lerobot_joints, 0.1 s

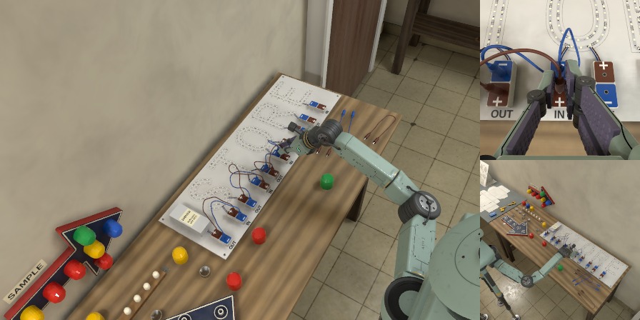R joints 83 82 -70 81 -98 66 -6, 806 -417 872, 68 0 -73, 0 -100 0, 12. Torso joints 568. Base. Camera 296 473 2102, 40 -49 -78, -83 -54 -8
{"j1.pos": 83.4, "j2.pos": 81.6, "j3.pos": -70.0, "j4.pos": 81.5, "j5.pos": -97.6, "j6.pos": 65.6, "j7.pos": -5.8, "grip.pos": 10, "t1.pos": 567.6, "forward.pos": 0.0, "left.pos": 0.0, "turn_left.pos": 0.0}

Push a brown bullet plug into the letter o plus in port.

{"j1.pos": 79.9, "j2.pos": 85.7, "j3.pos": -71.2, "j4.pos": 76.1, "j5.pos": -95.4, "j6.pos": 72.0, "j7.pos": -6.1, "grip.pos": 8, "t1.pos": 567.5, "forward.pos": 0.1, "left.pos": 0.2, "turn_left.pos": 0.0}
